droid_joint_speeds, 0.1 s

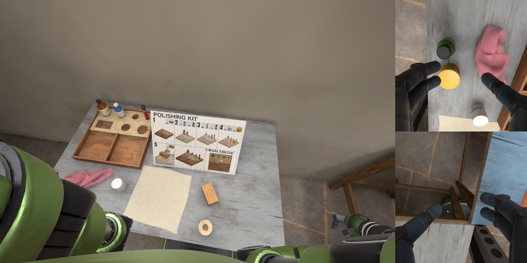R joints 74 -15 133 33 -110 102, 189 -482 162, -13 -13 -98, -95 -26 16, 53, tips 0 -36 146, 12 34 146, -12 34 146. L joints 87 2 111 42 -103 108, 181 612 145, 3 3 -100, 100 3 3, 56, tips 0 37 145, 12 -36 146, -12 -36 146. Torso joints 696. Base. Camera 99 12 887, 52 8 -85, 16 -99 0

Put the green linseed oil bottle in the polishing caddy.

[0.00, 0.00, 0.00, 0.00, 0.00, 0.00, 0.58, 0.000, 0.000, 0.000, 0.000, 0.000, 0.000, 0.000, 0.000, 0.000, 0.15, 0.10, -0.14, -0.05, 0.06, 0.06, 0.56, 0.000, 0.000, 0.000, 0.000, 0.000, 0.000, 0.000, 0.000, 0.000, 0.000, 0.000, 0.000, 0.00]
